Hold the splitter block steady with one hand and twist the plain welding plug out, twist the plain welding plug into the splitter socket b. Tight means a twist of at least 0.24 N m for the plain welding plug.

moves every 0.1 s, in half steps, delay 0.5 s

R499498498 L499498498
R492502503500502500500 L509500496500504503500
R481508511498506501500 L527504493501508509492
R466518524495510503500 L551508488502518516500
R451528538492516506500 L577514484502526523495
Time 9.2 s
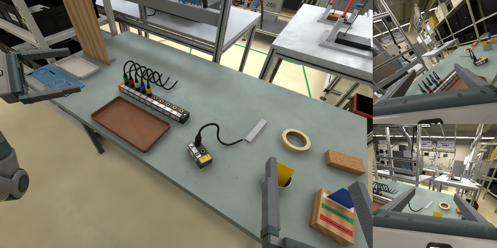C550 R556576284530507595595502470128e548621152 L417584369588507546541535416128e353659308

R439536546490520507500e478556631 L594518480501532529500
R432540549489522508500e468558648 L604522477503534532495
R430542550489522508500e460554654 L606522476503536535500
R429540548489522508500 L606522473503536535495
R431542547489522508500 L606520473503538535500e541432589
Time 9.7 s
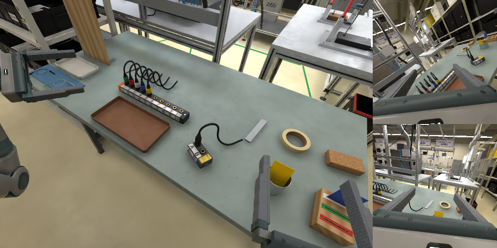C550 R553578286533509594594502467128e548624156 L422585368590511542535537414115e353657311

R431542547489522508500 L605520474503538535495e552432583
R431544547489522508500 L605520474502538533500
R431546547489522508500 L605520474502536533495
R431546547490522507500e423526619 L605518474503536535500
R432548546490522507500e419524610 L602518474504536534495
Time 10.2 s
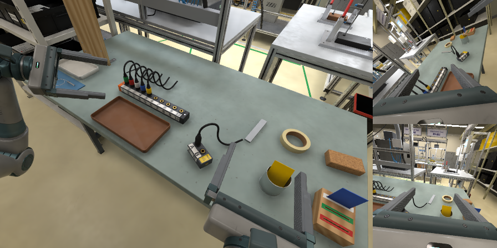C550 R541587296545517588588504454128e542634183 L443590364593531520506542410105e354647326

R431550545491522509500e418522598 L602516474504538534500e574412565
R433552543490522510500e418516588 L602516474503536532495e569404561
R433552543490520507500e419512580 L601516477504536534500e569394559
R433552543490520507500e411516571 L600518478503536535495e584396548
R434554542490520507500e387528566 L600518478503536535500e595396540
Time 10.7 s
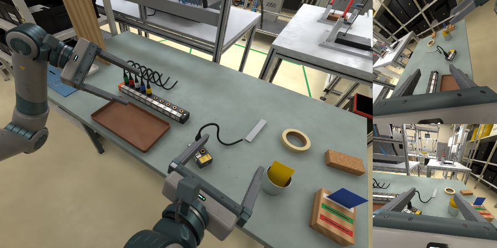C550 R527596305557526578580504440128e529640208 L463594360585552498473541413090e366634341

R434554542490520507500e362538557 L601516477502536533495e602392533
R436558541489520508500e343544549 L600516478503536532500e611394521
R439560541489522508500e346538539 L598514479503536532495e619390511
R451568538490522507500e375526528 L592518478503536532500e619386501
R464578533490520507500e420514515 L587524477504536534500e621390490
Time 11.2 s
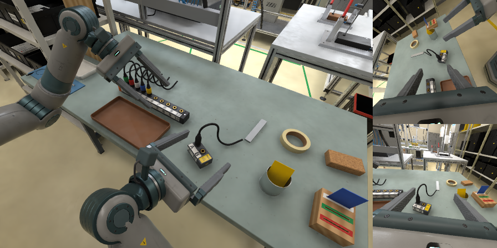C550 R514606315566534567570504429128e513644226 L483598356568570480444532424080e381615353

R483584527492516506500e462510502 L571536476503534532500e610404482
R500586520495514506500e485510493 L551550475505534531500e597424474
R509576513496512505500 L531554478504528526500e574444476
R513560508 L513552481505522521500e552460483
R510540503497504502500 L504536485502514513500e529474489
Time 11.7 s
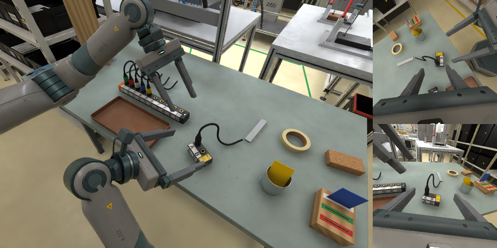C550 R503618323573542554559502419128e485650235 L502602353543583466421517441070e402595358

L500520490502508506500
hold
hold
hold
L500498497
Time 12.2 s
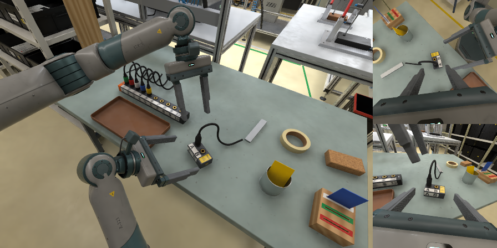C550 R503634327576546546551500414128e480653235 L511612349519590461409502459070e419580354

hold
hold
hold
R499496496 L499496496
hold
L498496494
R500496497
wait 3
R511508505500502500496 L503512493501500502494
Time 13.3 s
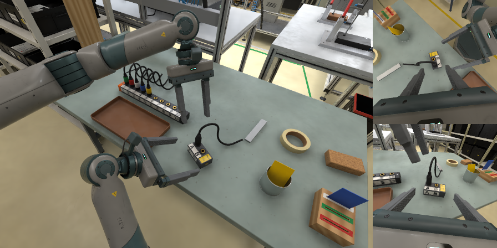C550 R503635327576547545551500414128e480653234 L511614348517591461408500461070e421578354

R523518511502502499489 L506530488501502502486
R540530521 L510550483
R550538525503502500494 L513564481500502500495
R555538529 L513572476
R555536529501500502497 L512574472500500500497
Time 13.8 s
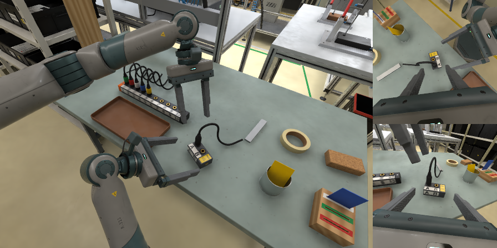C550 R504635327576547545551500414127e480653234 L510614348517591461408500461070e420578354

R547528525 L511572467
R536520519500500500491 L509568469
R521510509 L509554471
L506540478
R504500499 L505522487
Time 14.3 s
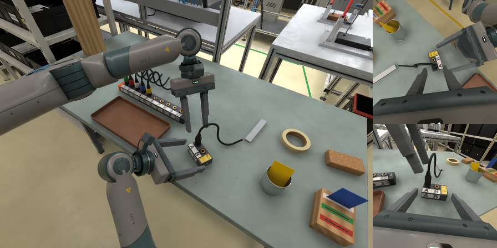C550 R512642332577547544550500413108e483653233 L513625345516591461407500462048e421583353

L501512492500500500497
hold
R500498497500500500460 L499500496500500500487
R500498497500500500460
R500498497500500500460
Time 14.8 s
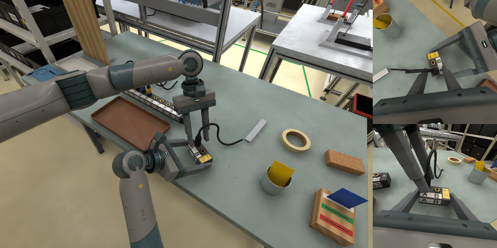C550 R517645335577547544550500413099e486652233 L515636341516591461408500462048e422590351

R500498497500500500490
R500498497500500500490 L499496498500500500468
R500500497500500500490
hold
hold
hold
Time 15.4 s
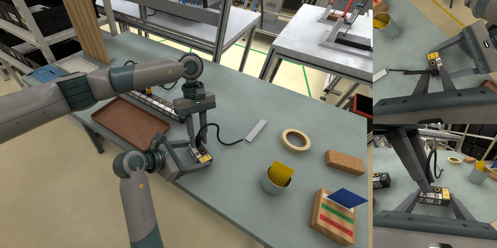C550 R517645336577547544550500413090e486652233 L515638340516591461408500462032e422591351

L500496497500490500500
L502496496500480500500
L503496498500466500500
L503496498500456500500
L504496499500448500500
L504496499500446500500
L504496499500446500500
L503496500500446500500
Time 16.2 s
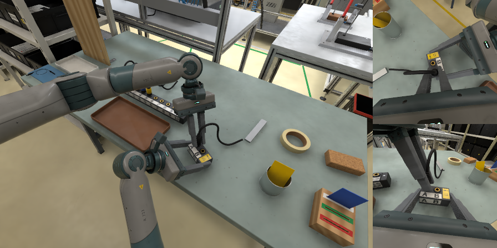C550 R517645336576547545550500414090e486652233 L515638340517591461409500459021e421592351

L503496500500446500500
L503494500500446500500e478518504
L500494500500446500500
L500494500500448500500
L500494500500448500500
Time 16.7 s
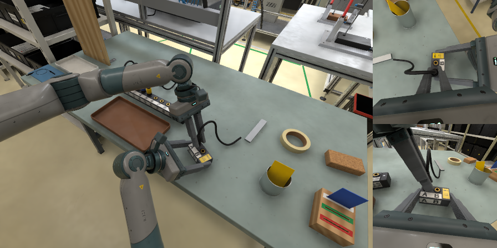C550 R517645335576547544550500414090e486652233 L515638340528591469426500432021e414595354

L500494500500448500500
L500494500500448500500
L500494500500446500500
L500494500500446500500
L500494500500446500500
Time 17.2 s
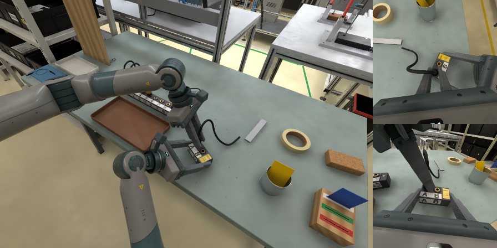C550 R518645335577547544550500413090e486652233 L516638341538591481456500410021e408598355

L500494500500448500500
L500494500500448500500
L498494501500448500500
L498494501500448500500
L498494501500448500500
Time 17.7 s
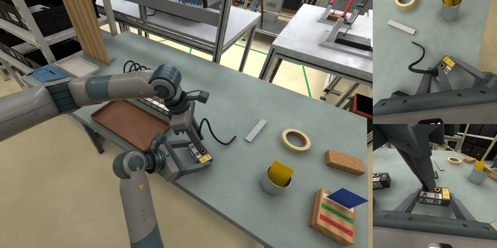C550 R517645335577547544550501413090e486652233 L516637342542591496490500400021e407599355

L497494500500446500500
L497494500500446500500
L497492500500446500500
L497492500500448500500
L497492500500448500500
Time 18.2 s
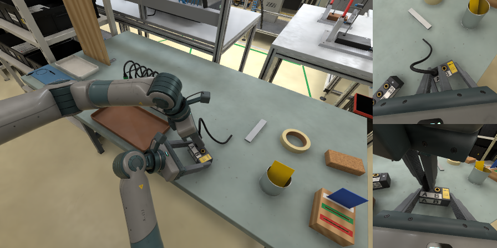C550 R517645335577547544550501413090e486652233 L516637342541591511526500403021e410601353

L496492498500448500500e541484485
L496492498500446500500e540462494
L496492498500446500500e537444500
L496492498500446500500e540432501
L496492498500448500500e539430499
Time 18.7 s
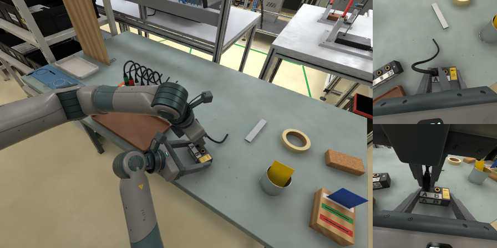C550 R517645335577547544550501413090e486652233 L516637343534591525558500419021e416602350

L496496498500450500500e539430496
L496496498500454500500e537440493
L496496498500462500500
L498496497500474500500
hold
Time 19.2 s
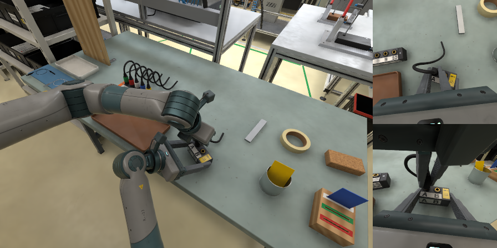C550 R517645335577547544550500413090e486652233 L515637344524590536583500445021e423595349

hold
hold
hold
hold
L500496497500504500500
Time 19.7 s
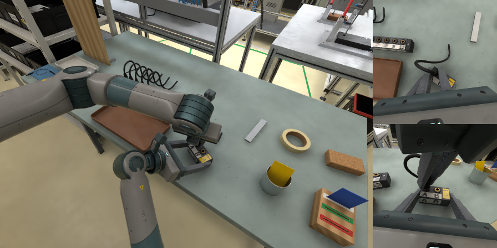C550 R518645335576547545550500414090e486652232 L515637344513591540595500469021e428585349

L500494497501508502500
L500492497501510502500
L500490497
L500486497
L499486496
L498486497
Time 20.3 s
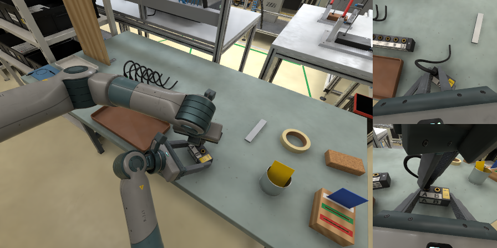C550 R518645335576547544550500413090e486652232 L515637344513591541596500470021e429585348

L498484497
L499484498
L499484498
hold
hold
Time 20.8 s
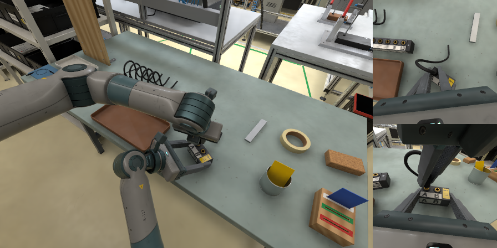C550 R518645335577547544550500413090e486652233 L515635344513590541594501467021e428584349

hold
hold
L502498496
L504498492
L506498488
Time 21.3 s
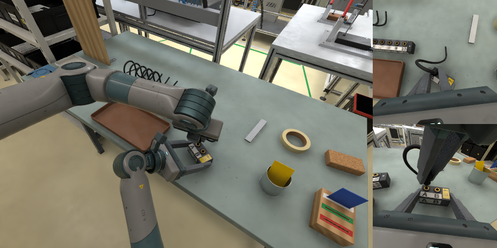C550 R518645335577547544550500413090e486652233 L515633344513590540594501467021e428583349

L505496487
L506496484
L506496484499500498500
L508498484
L508498484
L508498484
L507498485
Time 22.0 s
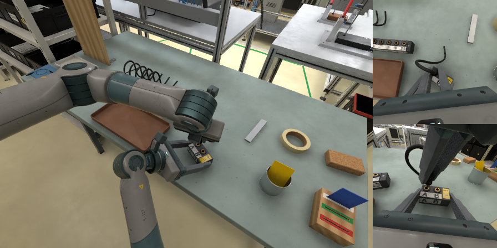C550 R518645335577547544550500413090e486652233 L516633343513590540594501467021e429583348

L507498485502502499500e511492495
L507498485e509490496
L507498485e510480497
L507500485e512478496
L505502487e506484498
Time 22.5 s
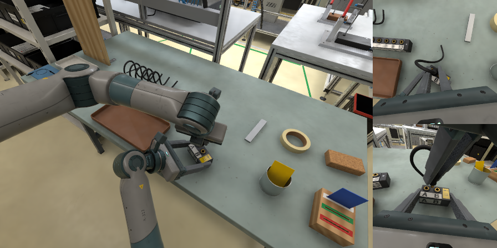C550 R518645335577547544550500413090e486652233 L517633340514591540594500467021e431583347

L503506490e503496498
L501510494e505500497
L499512496
L500514497
L500512497
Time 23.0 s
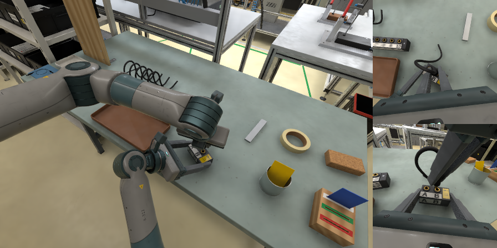C550 R518645335577547544550500413090e486652233 L519633338515590541594500466021e433581347

L499514498
L499514498
L500512497500506500500
L500506497500514500500
L500502497500526500500
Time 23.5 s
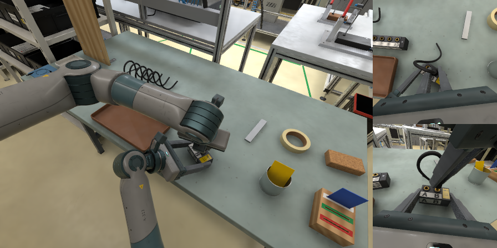C550 R518645335577547544550500413090e486652233 L519635337515590540594500466021e433580346

L502502496500538500500
L502502496500546500500
L502502496500552500500
L502502496500552500500e457512523
L502502496500554500500
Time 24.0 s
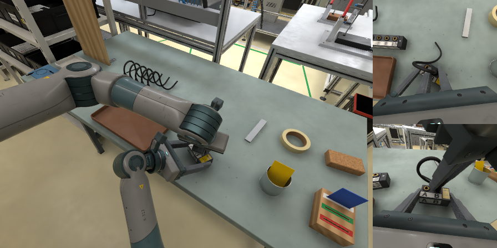C550 R518645335577547544550500413090e486652233 L519637337516590540593500464021e433581347

L501502494500554500500
L501502494500554500500
L501502494500552500500
L501502494500552500500
L501502494500554500500
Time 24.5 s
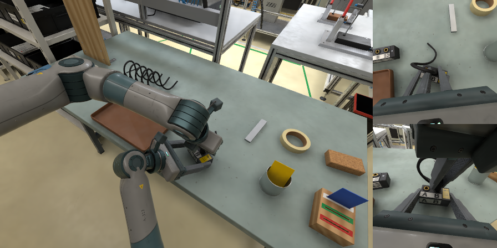C550 R518645335577547544550500413090e486652233 L520637336526590534579500439021e426581351

L501502494500554500500
L501502494500554500500
L501502494500552500500
L500502493500552500500
L500500493500552500500
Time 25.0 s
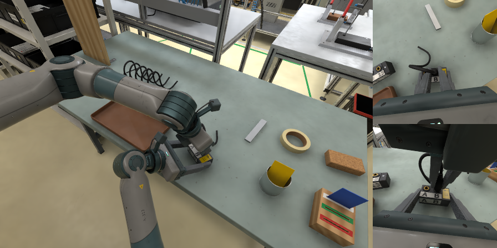C550 R518645335577547544550500413090e486652233 L520637336536590522553500415021e418582355

L500500493500554500500
L498500494500554500500
L498500494502554499500
L498500494500552500500
L498500494500552500500
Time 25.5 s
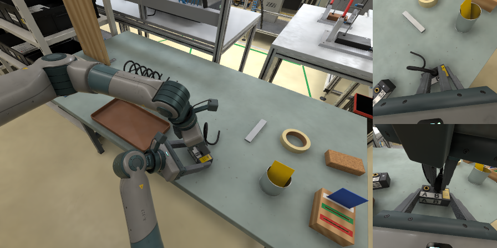C550 R518645335577547544550500413090e486652233 L521637335542590508520500402021e413581357

L498500494500552500500
L498500494502552499500
L498500494502552499500
L498500494500552500500
L497500495500552500500
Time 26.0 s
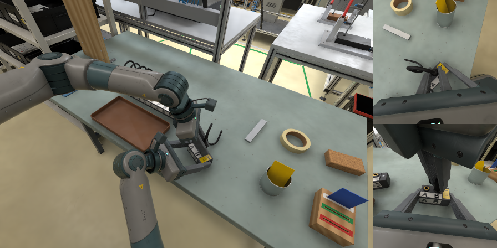C550 R518645335577547544550500413090e486652233 L521637334542590493484500401021e410582358

L497500495500552500500
L497500495502554499500
L497500495502550499500
L498500497502542499500
L498500497500530500500
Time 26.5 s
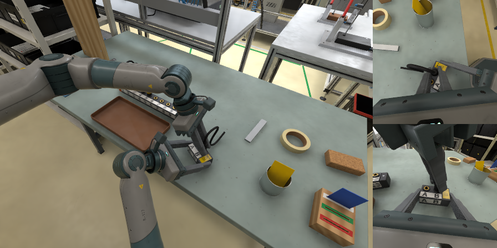C550 R517645335577547544550500413090e486652233 L520638333537590479451500413021e411582358

hold
hold
R499500498
L499500498500504500500
hold
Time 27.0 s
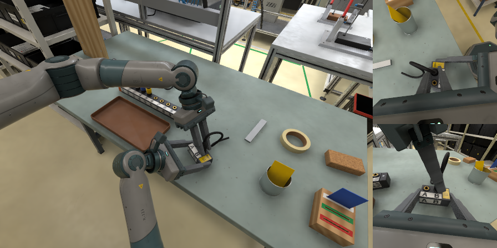C550 R517645335577547544549500413090e486652233 L520638333528590468425500434021e416582356

hold
hold
L500498497500500500500
hold
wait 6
L500498497500500500529
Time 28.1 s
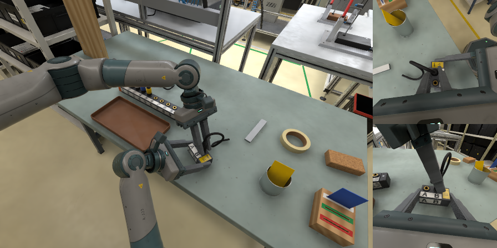C550 R517645335577547543549500413090e486652233 L520638333526590466421500439021e417583355

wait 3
R500500497500498500530 L497494500
L493480505500504500500
L488460514
L482432523
R495496496 L475408530
R482488488 L473390534502500499500
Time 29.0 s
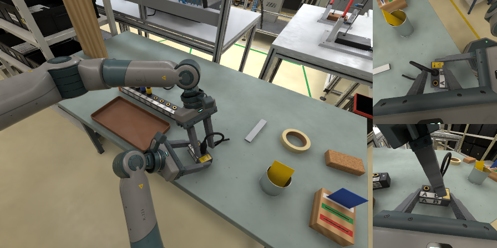C550 R517645335577547544549500413090e486652233 L520638333526590466421500439050e417582355

R465476478 L473384531
R443458465 L475384527
R426442455 L479392522
R419432452 L483410517
R423428454e478488528 L488432511
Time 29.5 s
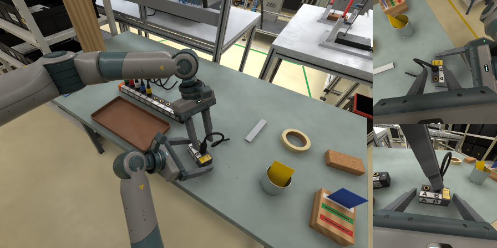C550 R517646335576547544550500413120e486652233 L517629336526590465420500440050e415578356

R439436463e492482530
R457450471e508476529 L497480502
R476468483e511480522
hold
hold
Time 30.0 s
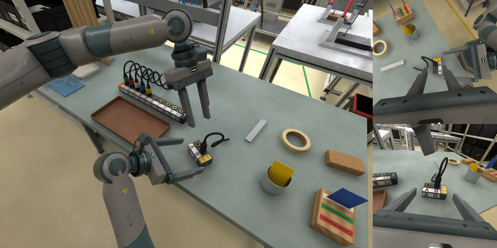C550 R507638329576547545551500414120e482653234 L513608342526590466420501440050e412567358

hold
hold
hold
hold
hold
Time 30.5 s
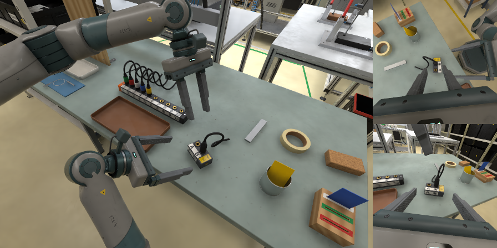C550 R498629324576547545550500414120e482650238 L512604343526590466420501440050e412564358

hold
hold
hold
hold
hold
